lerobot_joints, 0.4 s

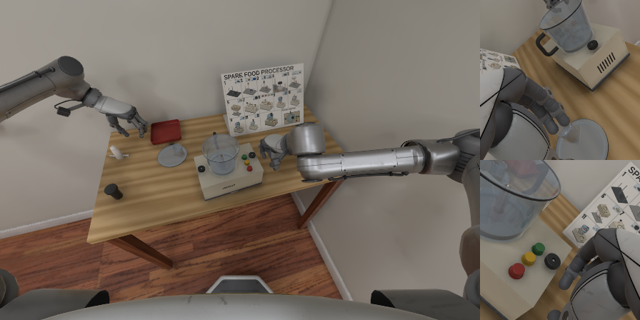R joints 58 57 -82 131 28 -63 72, 542 -101 154, 0 0 -100, 88 48 0, 15, tips 16 29 122, 18 73 124, 7 47 80, -11 44 71. L joints 55 71 -52 82 119 -72 -68, 638 403 203, 0 -1 -100, -11 99 -1, 38, tips 14 -23 134, 25 -78 136, 7 -78 136, -11 -43 71. Torso joints 835. Base. Head 0 52. Camera 132 1 687, 62 0 -79, 0 -100 0
{"right_j1.pos": 58.0, "right_j2.pos": 56.5, "right_j3.pos": -82.1, "right_j4.pos": 130.8, "right_j5.pos": 27.6, "right_j6.pos": -63.2, "right_j7.pos": 71.9, "right_grip.pos": 14, "right_thumb_x.pos": 16.1, "right_thumb_y.pos": 28.9, "right_thumb_z.pos": 122.4, "right_index_x.pos": 17.6, "right_index_y.pos": 72.7, "right_index_z.pos": 124.0, "right_middle_x.pos": 6.9, "right_middle_y.pos": 47.0, "right_middle_z.pos": 80.1, "right_ring_x.pos": -10.8, "right_ring_y.pos": 43.8, "right_ring_z.pos": 71.0, "left_j1.pos": 54.5, "left_j2.pos": 70.8, "left_j3.pos": -52.1, "left_j4.pos": 82.3, "left_j5.pos": 119.5, "left_j6.pos": -72.2, "left_j7.pos": -68.2, "left_grip.pos": 37, "left_thumb_x.pos": 14.1, "left_thumb_y.pos": -23.4, "left_thumb_z.pos": 134.4, "left_index_x.pos": 25.5, "left_index_y.pos": -78.2, "left_index_z.pos": 135.7, "left_middle_x.pos": 6.8, "left_middle_y.pos": -77.9, "left_middle_z.pos": 135.6, "left_ring_x.pos": -10.7, "left_ring_y.pos": -43.0, "left_ring_z.pos": 71.4, "t1.pos": 834.7, "forward.pos": 0.0, "left.pos": 0.0, "turn_left.pos": 0.0, "pan.pos": 0.0, "tilt.pos": 51.6}

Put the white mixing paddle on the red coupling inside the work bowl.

{"right_j1.pos": 58.1, "right_j2.pos": 56.5, "right_j3.pos": -82.1, "right_j4.pos": 130.8, "right_j5.pos": 27.7, "right_j6.pos": -63.3, "right_j7.pos": 71.9, "right_grip.pos": 14, "right_thumb_x.pos": 16.0, "right_thumb_y.pos": 29.1, "right_thumb_z.pos": 122.4, "right_index_x.pos": 17.6, "right_index_y.pos": 72.5, "right_index_z.pos": 123.9, "right_middle_x.pos": 6.9, "right_middle_y.pos": 47.3, "right_middle_z.pos": 79.7, "right_ring_x.pos": -10.7, "right_ring_y.pos": 44.0, "right_ring_z.pos": 70.6, "left_j1.pos": 51.6, "left_j2.pos": 72.2, "left_j3.pos": -51.0, "left_j4.pos": 72.6, "left_j5.pos": 118.7, "left_j6.pos": -67.4, "left_j7.pos": -65.3, "left_grip.pos": 37, "left_thumb_x.pos": 13.8, "left_thumb_y.pos": -23.5, "left_thumb_z.pos": 133.9, "left_index_x.pos": 25.4, "left_index_y.pos": -78.5, "left_index_z.pos": 135.8, "left_middle_x.pos": 6.9, "left_middle_y.pos": -77.6, "left_middle_z.pos": 135.3, "left_ring_x.pos": -10.7, "left_ring_y.pos": -42.9, "left_ring_z.pos": 71.4, "t1.pos": 833.9, "forward.pos": 0.0, "left.pos": 0.0, "turn_left.pos": 0.0, "pan.pos": 0.1, "tilt.pos": 51.6}
